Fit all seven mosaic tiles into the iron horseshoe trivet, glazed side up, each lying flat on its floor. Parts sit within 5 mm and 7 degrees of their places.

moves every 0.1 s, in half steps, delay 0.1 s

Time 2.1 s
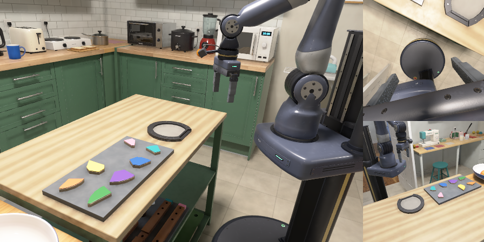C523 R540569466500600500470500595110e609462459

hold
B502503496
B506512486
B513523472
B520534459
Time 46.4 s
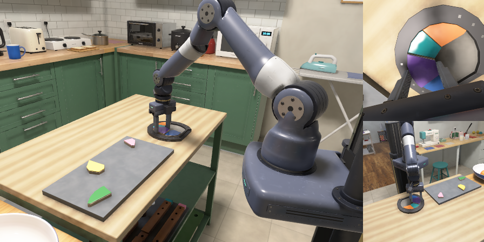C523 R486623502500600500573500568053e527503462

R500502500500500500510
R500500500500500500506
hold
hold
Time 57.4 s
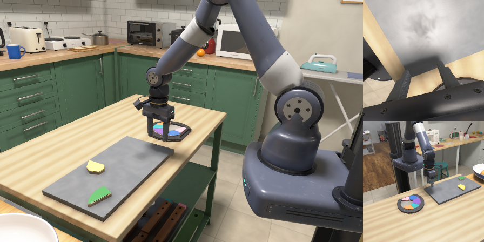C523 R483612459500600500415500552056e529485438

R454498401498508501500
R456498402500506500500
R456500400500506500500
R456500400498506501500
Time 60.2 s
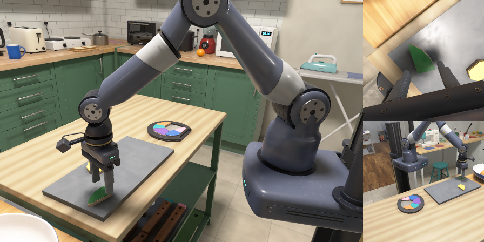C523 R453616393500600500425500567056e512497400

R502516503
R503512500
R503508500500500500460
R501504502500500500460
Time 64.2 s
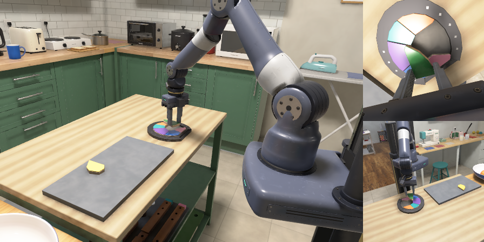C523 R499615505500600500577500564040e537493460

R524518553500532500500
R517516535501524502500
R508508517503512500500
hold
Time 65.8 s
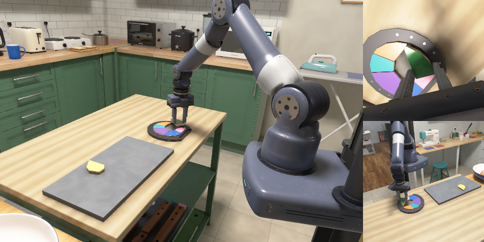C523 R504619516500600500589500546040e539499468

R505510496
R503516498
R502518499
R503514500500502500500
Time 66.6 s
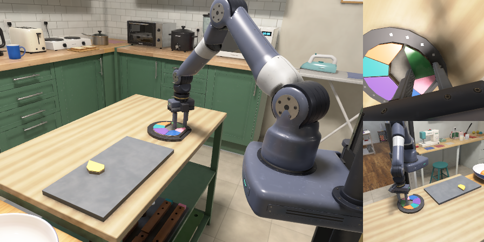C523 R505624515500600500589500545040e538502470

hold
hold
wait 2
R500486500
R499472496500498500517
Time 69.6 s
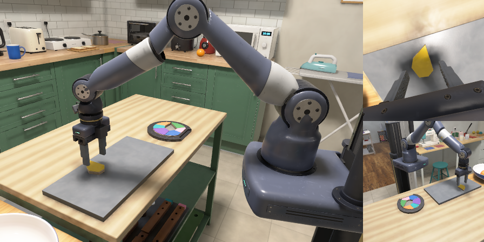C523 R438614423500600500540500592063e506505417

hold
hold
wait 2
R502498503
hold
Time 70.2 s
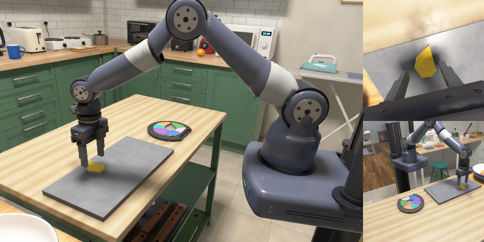C523 R437615422500600500539500592063e505506416

hold
hold
R504516502500498500500
R504530502500496500500
R503530500
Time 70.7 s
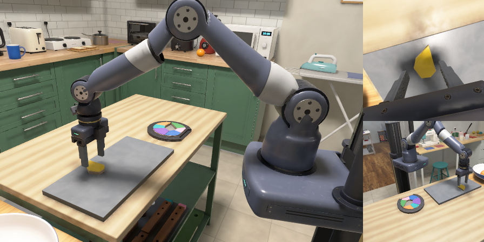C523 R437616423500600500538500592063e505506417

R503518500500500500460
R503510500500500500460
R501504502500500500460
R501500502501500502460
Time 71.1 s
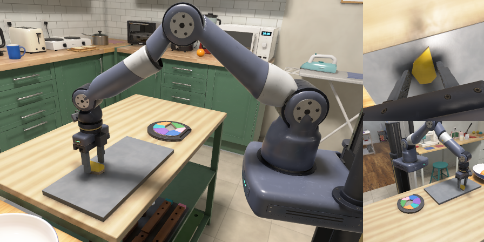C523 R437621423500600500537500593049e503509417

R503500500501500502490
R503500500500500500490
R503500500500500500490
R503500500500500500500
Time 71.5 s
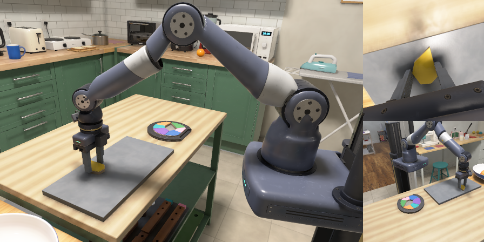C523 R437621423500600500537500593046e503509417

hold
hold
R503486500
R504472502
R511466517500506500500
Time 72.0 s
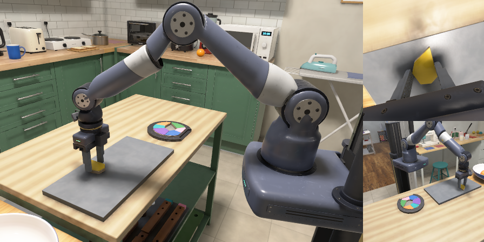C523 R438619423500600500537500593046e504508417

R523470535500512500500
R536476555500516500500
R546484571500518500500
R552490581500518500500
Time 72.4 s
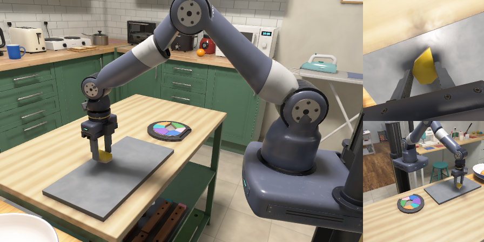C523 R443614432500600500546500589046e508503420

R556494586500518500500
R556496586500518500500
R556498586500518500500
R554498584502518499500
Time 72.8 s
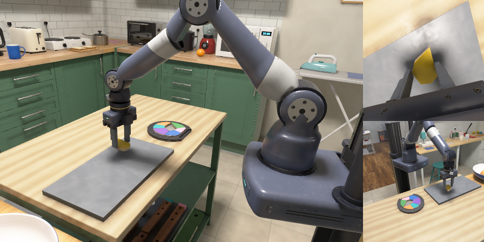C523 R455613450500600499558501582046e514497430

R557498588502518499500
R556498586500516500500
R556498583500518500500
R557498585502518499500
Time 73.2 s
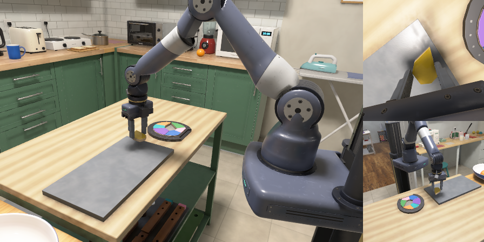C523 R467613470500600499568501573046e520495440

R554498584502518499500
R556498586500518500500
R554500584500518500500
R554502584500518500500
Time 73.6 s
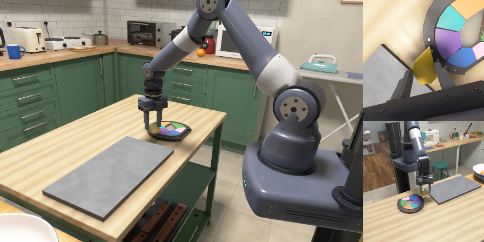C523 R479613488500600499578500563046e526495451

R555506582502518499500
R551512577503518500500
R545516569501516502500
R535518551500514500500
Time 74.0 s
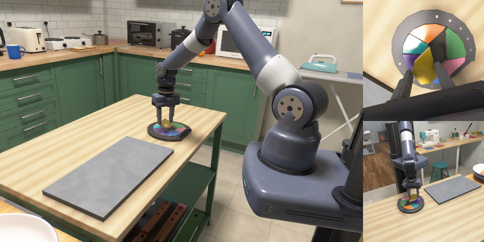C523 R490615506500600500586500552046e532497460

R525516534502510499500
R512508516502506499500
R504502505
hold
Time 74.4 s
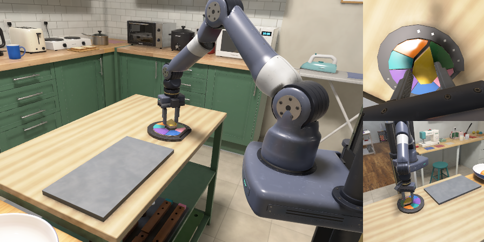C523 R494618512500600500589500546046e534501466

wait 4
R500498497
hold
hold
hold
R499502498
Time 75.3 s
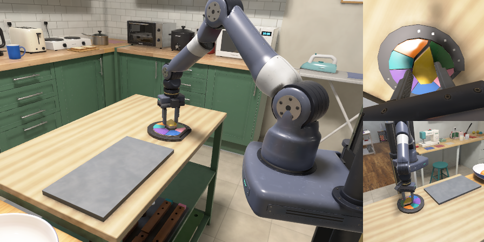C523 R494618512500600500589500546046e533501466

R499508498
R502516499
R502518499
R502512499
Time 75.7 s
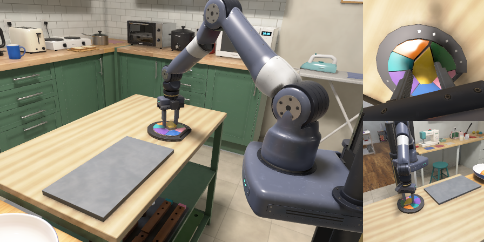C523 R494621512500600500589500546046e533502466

R500506497
hold
R502500499500498500510
R502500499500498500506
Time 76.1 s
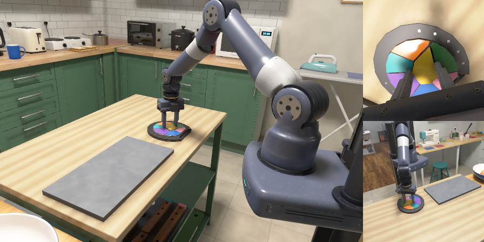C523 R493623512500600500589500546046e532503467

hold
hold
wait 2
R500484500
R502468499
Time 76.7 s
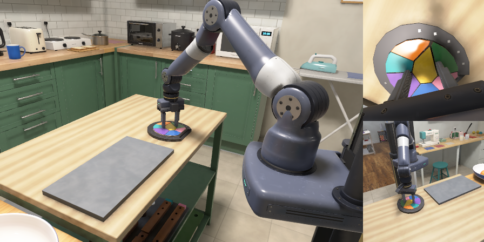C523 R494623512501600500588500547052e532504467

R505460496
R508458491
R513442487
R518428483
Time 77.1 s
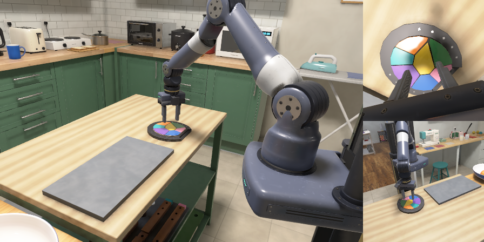C523 R494614511500600500588500547052e534498464

R519418482
R519412479
R518418481
R516430485
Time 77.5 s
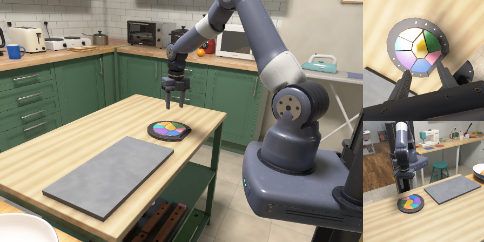C523 R498596507500600500588500547052e541487457

R514446489
R509462493
R503480495
hold
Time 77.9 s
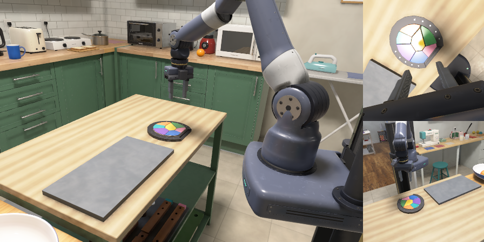C523 R501585505500600500588500547052e547481451

hold
hold
hold
hold
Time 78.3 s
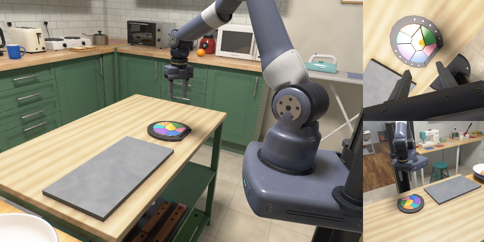C523 R500585505500600500588500547052e547480451

hold
hold
hold
hold
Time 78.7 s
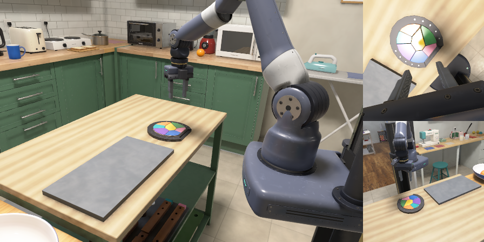C523 R500585505500600500588500547052e547480451

done
